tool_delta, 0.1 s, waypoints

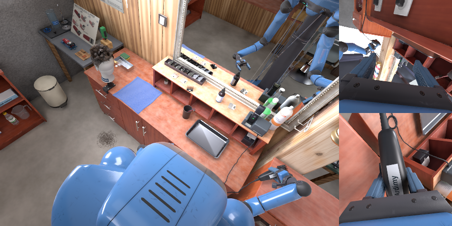R 726 1115 329, -5 82 57, -43 -53 73, 51. L 108 1287 529, 100 -2 -3, 3 13 99, 94. Base. Camera 2095, 6 83 56, 100 -7 0

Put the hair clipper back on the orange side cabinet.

R458427474524500538490 L499500500501500501500 B500500500
